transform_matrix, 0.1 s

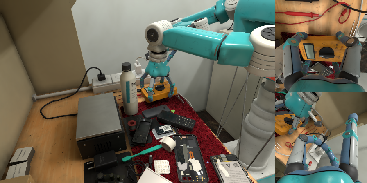R 489 -154 175, 95 23 -22, 26 -96 9, 2, tips 0 -7 111, 84 0 118, 0 8 111, -83 0 119. L 559 -27 58, 5 -2 -100, -66 -75 -1, 96, tips 0 56 123, 54 0 124, 0 -53 123, -50 0 123. Camera 752 512 411, -18 -83 -52, -96 26 -7
right matrix: 0.187 0.258 0.948 0.489 0.138 -0.962 0.235 -0.154 0.973 0.087 -0.216 0.175; gripper: 0.002; thumb: 0.000 -0.007 0.111; index: 0.084 0.000 0.118; middle: 0.000 0.008 0.111; ring: -0.083 0.000 0.119
left matrix: 0.747 -0.663 0.046 0.559 -0.663 -0.749 -0.021 -0.027 0.049 -0.015 -0.999 0.058; gripper: 0.096; thumb: 0.000 0.056 0.123; index: 0.054 0.000 0.124; middle: 0.000 -0.053 0.123; ring: -0.050 0.000 0.123

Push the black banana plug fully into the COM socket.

right matrix: 0.077 0.272 0.959 0.494 0.145 -0.955 0.259 -0.141 0.986 0.119 -0.113 0.179; gripper: 0.000; thumb: 0.000 0.005 0.100; index: 0.085 0.000 0.118; middle: 0.000 -0.012 0.094
left matrix: 0.814 -0.580 0.019 0.564 -0.578 -0.813 -0.072 -0.033 0.057 0.048 -0.997 0.080; gripper: 0.081; thumb: 0.000 0.031 0.122; index: 0.021 0.000 0.120; middle: -0.003 -0.018 0.117; ring: -0.015 0.000 0.115
